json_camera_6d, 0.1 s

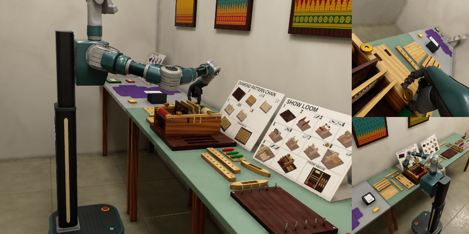R 102 -82 1964, -5 97 25, -57 -23 79, 6, tips -2 32 124, 31 61 125, 6 45 69, -10 42 62, -22 40 57. Base. Camera 1348, 5 -97 -25
{"arm": {"position": [0.102, -0.082, 1.964], "rotation": [-0.824, 0.102, -0.558, -0.565, -0.232, 0.792], "gripper": 0.006, "thumb": [-0.002, 0.032, 0.124], "index": [0.031, 0.061, 0.125], "middle": [0.006, 0.045, 0.069], "ring": [-0.010, 0.042, 0.062], "little": [-0.022, 0.040, 0.057]}, "base": [0.000, 0.000, 0.000]}

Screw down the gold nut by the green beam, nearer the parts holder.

{"arm": {"position": [0.102, -0.082, 1.964], "rotation": [-0.823, 0.102, -0.558, -0.565, -0.232, 0.792], "gripper": 0.000, "thumb": [0.007, 0.043, 0.123], "index": [0.025, 0.050, 0.123], "middle": [0.006, 0.045, 0.068], "ring": [-0.010, 0.042, 0.062], "little": [-0.021, 0.040, 0.057]}, "base": [0.000, 0.000, 0.000]}
